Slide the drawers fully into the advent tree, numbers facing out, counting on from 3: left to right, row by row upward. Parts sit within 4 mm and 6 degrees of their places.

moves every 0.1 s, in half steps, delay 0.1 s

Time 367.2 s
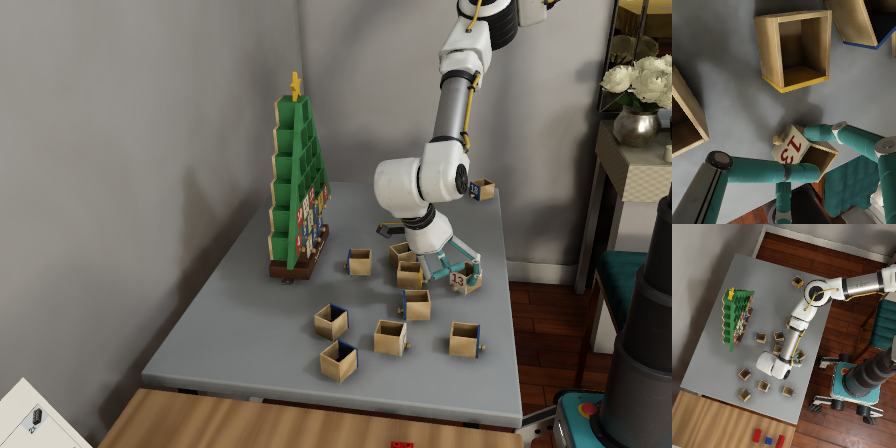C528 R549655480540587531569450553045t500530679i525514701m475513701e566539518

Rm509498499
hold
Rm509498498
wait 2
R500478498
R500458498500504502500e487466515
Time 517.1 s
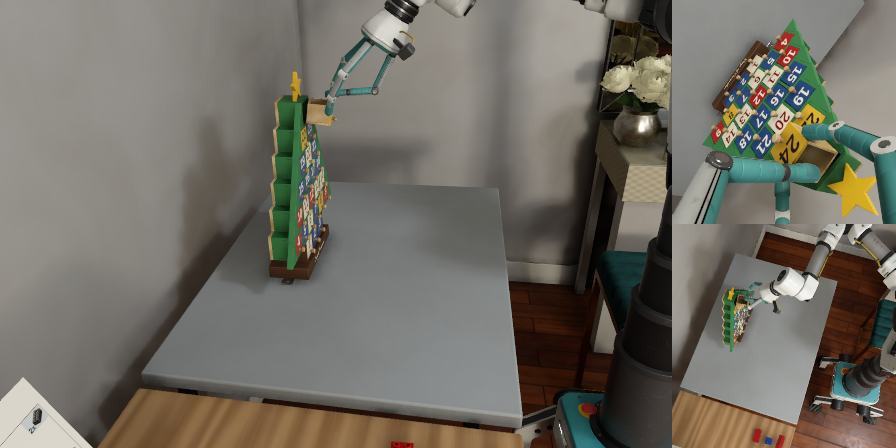C528 R495579520443582503418443505044t500530679i525512702m475513701e586525593

R498504504e507504509
R494498499498504496500e498496498
R486494497497508492500
R477486492498516484500
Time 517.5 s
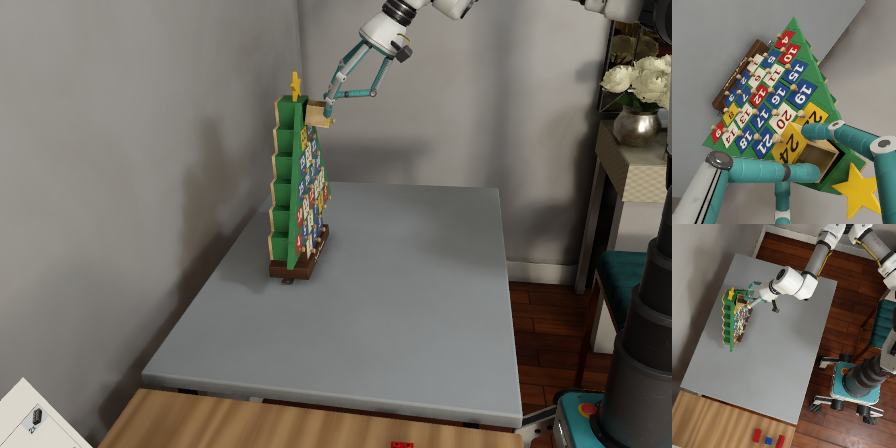C528 R494580521444583503417444506044t500530679i525511702m475513701e586526594

R467482489496520478500
R463480488496520480500
R465486493498516484500
R476490496
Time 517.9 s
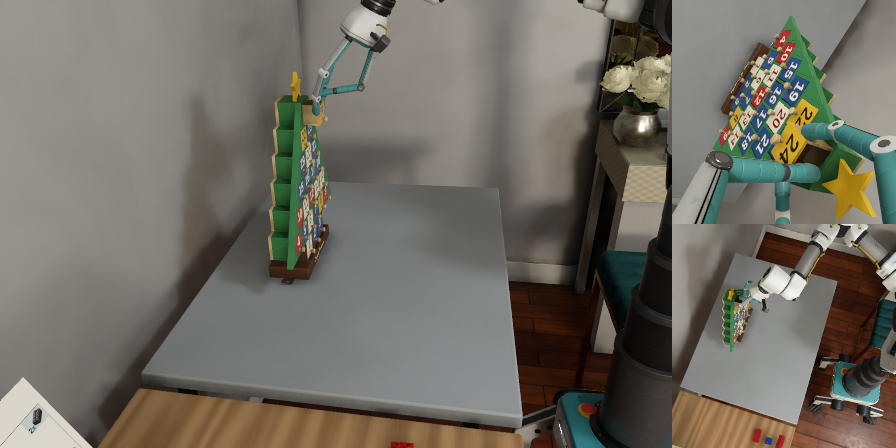C528 R489578520454589506413454516044t500530679i525511702m475513701e581522587

hold
hold
hold
hold
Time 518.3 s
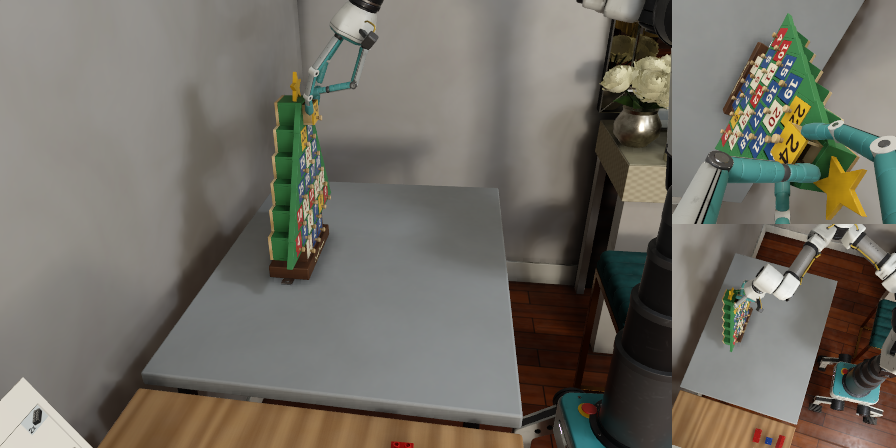C528 R487577520457590507412456519044t500530679i525511702m475513701e578521583

Ri508505500m492505500
hold
Ri509505500m491505500
Ri505504499m495503499
Ri501502499m499501499
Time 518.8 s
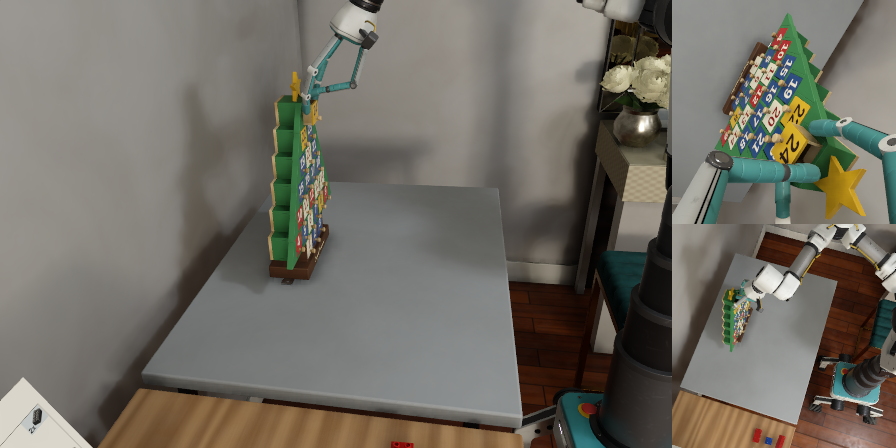C528 R487577520457590507412456519056t500530679i533516702m467517701e578521583

Ri499501499m501500499
Ri498500499m502500499
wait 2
R527502494503490506500
R547506488505480513500
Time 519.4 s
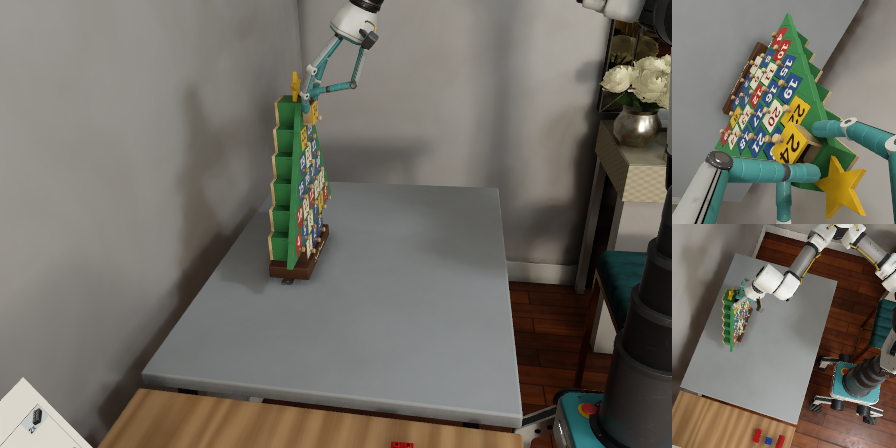C528 R487577520456590507412456518057t500530679i533518700m467518700e579521584

R556510479506468521500
R545508470504464522500
R521510464502466520500e525522532
R499508464500474516500i500501500e512516517
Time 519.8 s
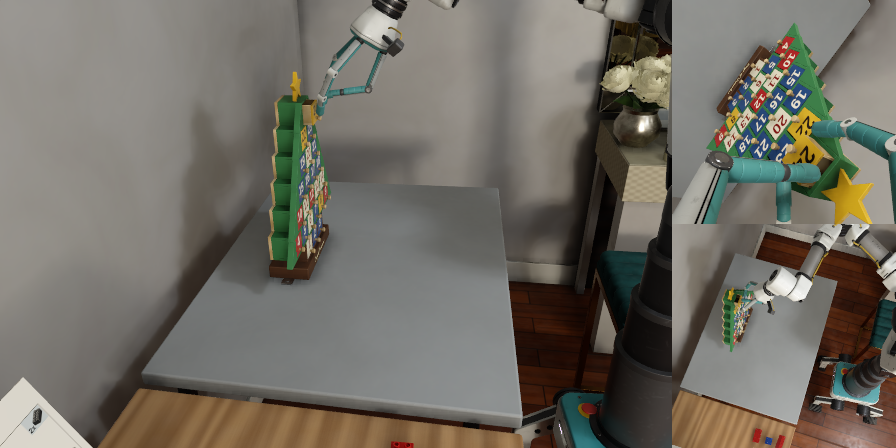C528 R493578517448585503415447505057t500530679i533518700m467518700e583524590

R484504474499484510500
R475500488
R470498497500496502500
R468498503
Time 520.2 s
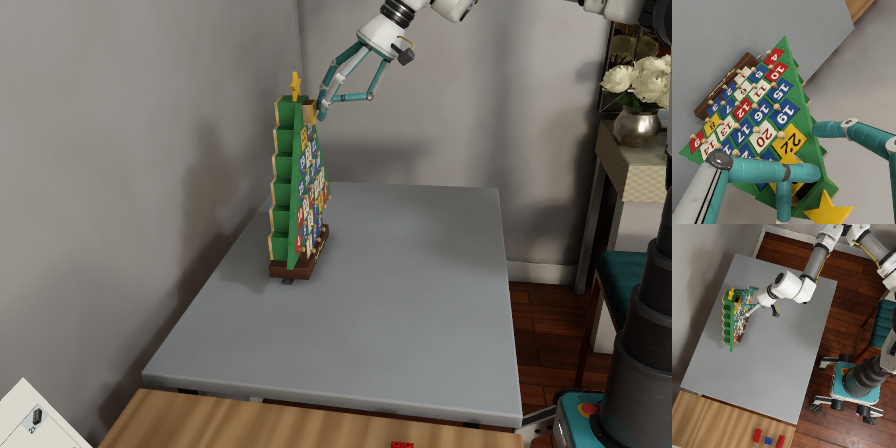C528 R491579513442581496419442495057t500530679i532519700m467518700e584526591

R474498502
R482498500
hold
hold
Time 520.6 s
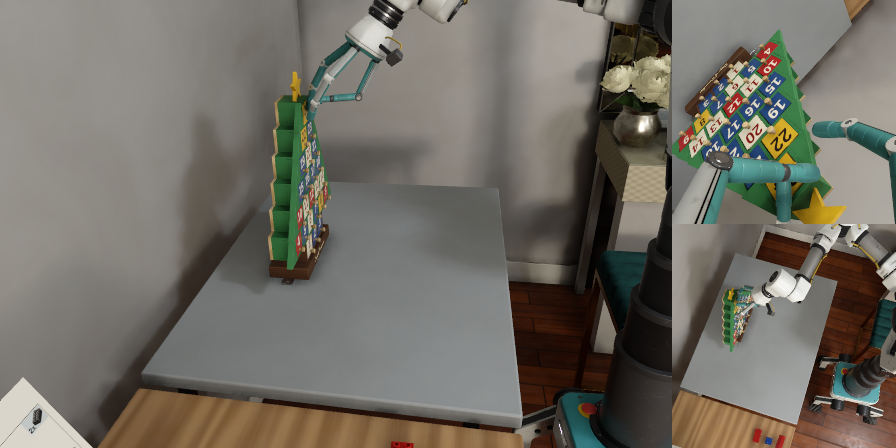C528 R486579513442581496419441494057t500530679i532519700m468518700e583526590

Rm499503500
Rm498505501
Rm497506501
Rm496508501
R513496493m496509501
R538492485m495510501
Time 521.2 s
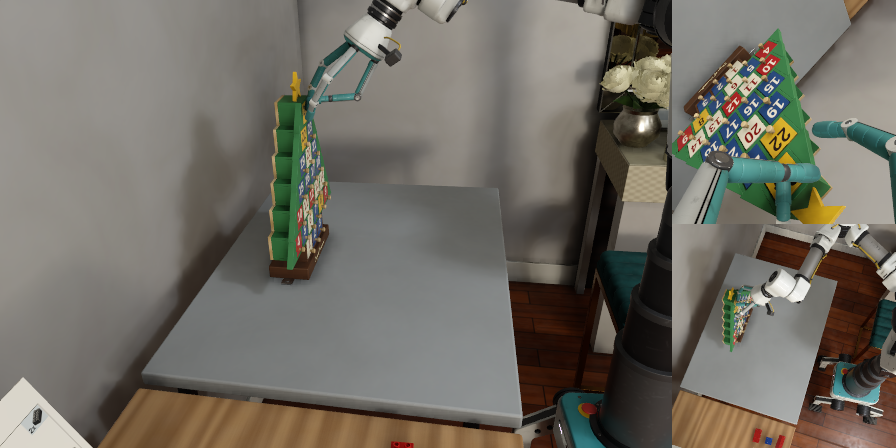C528 R486579513441581496419441494057t500530679i532519700m468518700e582526590

R569484466e511486509
R602476441m499499500
R609472426m503494499
R595476425m504493499
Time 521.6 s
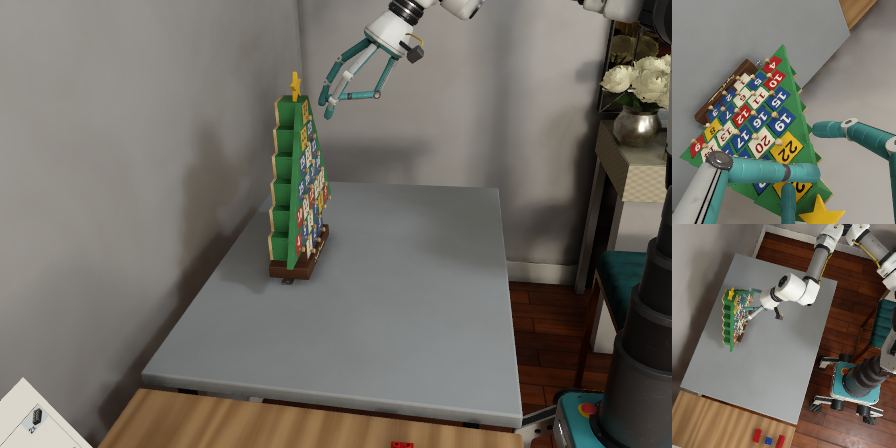C528 R498577507441581496419441494062t500530679i532519700m463525700e584524591

R566482440
R536488463m501498500
hold
hold
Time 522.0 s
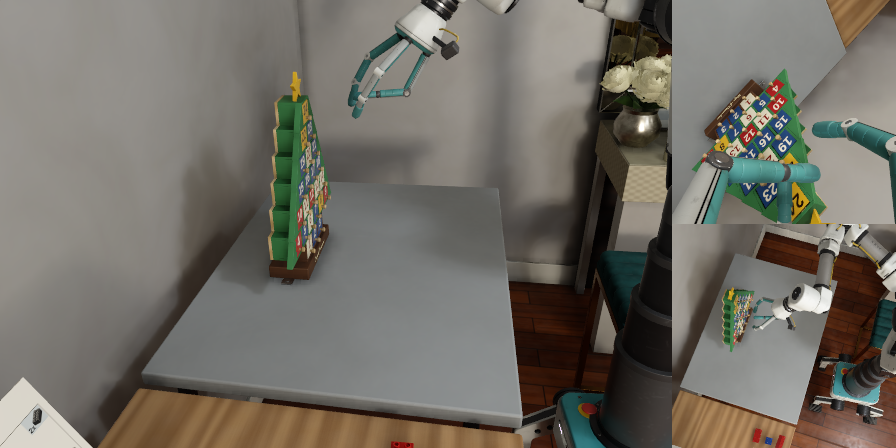C528 R508574498441581496419441494058t500530679i532519700m467520700e581522587

hold
R502498498
Rt500471514i488493499m513492500
Rt500447520i493495500m508495500
Rt500444515i501500500m499500500
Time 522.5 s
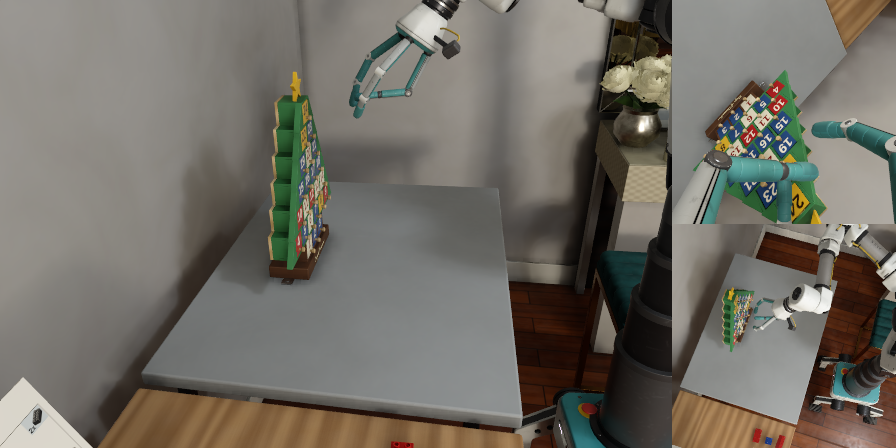C528 R508574498441581496419441494047t500521685i529517700m470517700e581522587

Rt500468505i510506500m490506500
Rt500477501i514508500m486508500
Rt500481500i514508500m486508500
Rt500480500i515509500m485508500
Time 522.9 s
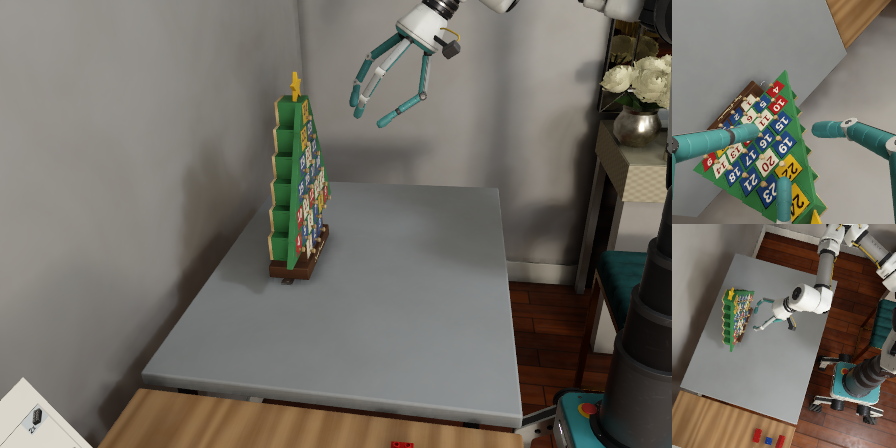C528 R508574498441581496419441494066t500463700i535520700m465520700e581522587

Rt500483500i515509500m485508500
Rt500484500i515509500m485509500
Rt500484500i514508500m486509500
Rt500484499i514508499m486509499
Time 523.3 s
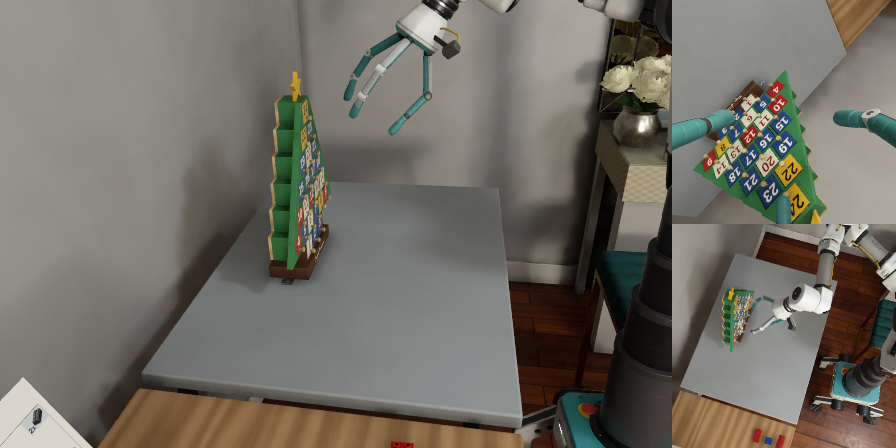C528 R508574498441581496419441494119t500434700i557533700m443533700e581522587

Rt500484499i514508499m486508499
Rt500484500i515508500m485508500
Rt500486501i515508500m485508500
Rt500490500
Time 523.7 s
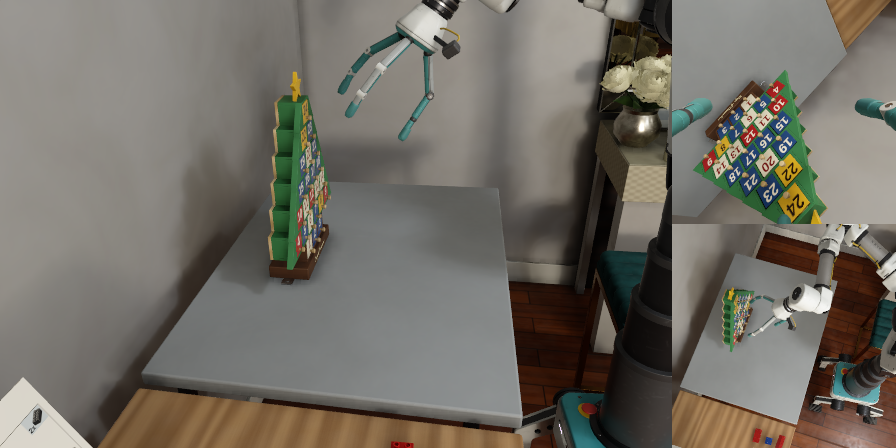C528 R508574498441581496419441494159t500414699i574543699m426543699e581522587

hold
hold
hold
hold
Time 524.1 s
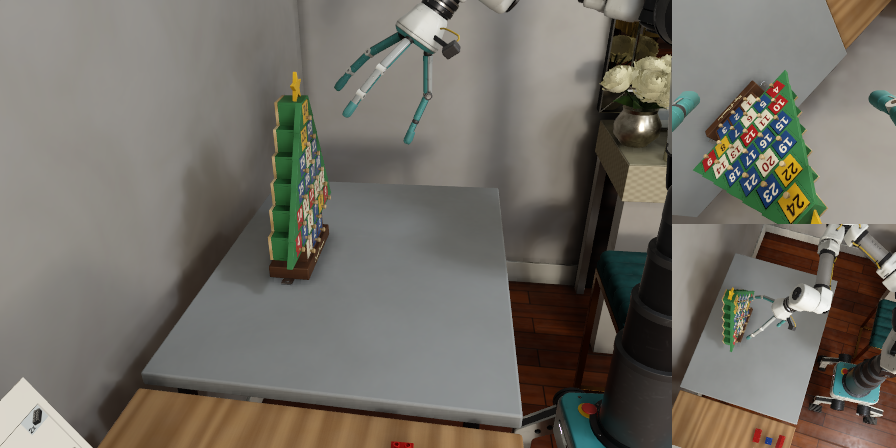C528 R508574498441581496419441494175t500404699i584548699m416548699e581522587

hold
hold
hold
hold
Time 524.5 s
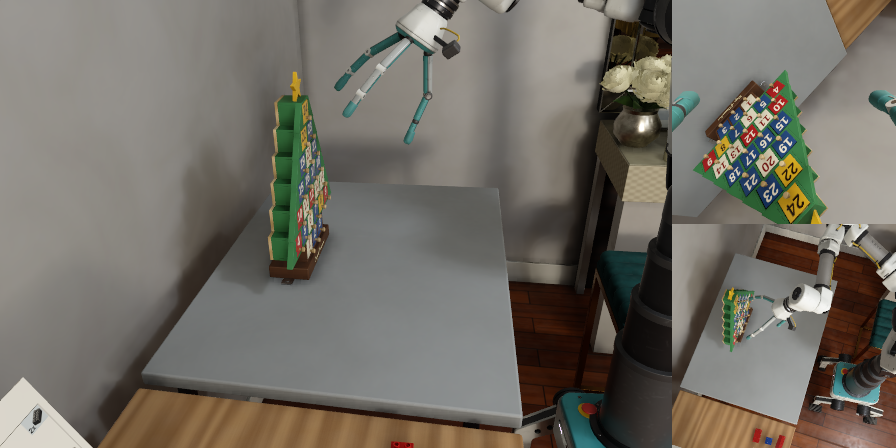C528 R508574498441581496419441494175t500404699i584548699m416548699e581522587

done
